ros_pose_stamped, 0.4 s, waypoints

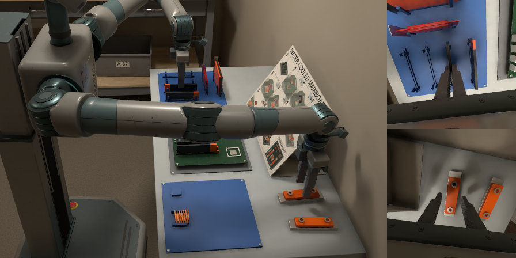R 813 -265 901, 0 0 -100, 15 -99 0, 50. L 420 307 897, 0 0 -100, 11 -99 0, 6. Base. Camera 444 -1229 1863, 2 79 -61, 100 0 4
right_pose: {position: {x: 0.8129, y: -0.2654, z: 0.9007}, orientation: {x: -0.997, y: -0.074, z: -0.001, w: 0.001}}
right_gripper: {position: 0.0497}
left_pose: {position: {x: 0.4204, y: 0.3073, z: 0.8968}, orientation: {x: 0.999, y: 0.053, z: -0.001, w: 0.002}}
left_gripper: {position: 0.0057}
base: {forward: 0.0000, left: 0.0000, turn_left: 0.000}

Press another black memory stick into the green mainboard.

right_pose: {position: {x: 0.8129, y: -0.2652, z: 0.9006}, orientation: {x: -0.997, y: -0.074, z: -0.001, w: 0.001}}
left_pose: {position: {x: 0.4206, y: 0.3070, z: 0.9239}, orientation: {x: 0.999, y: 0.052, z: -0.001, w: 0.002}}
left_gripper: {position: 0.0000}
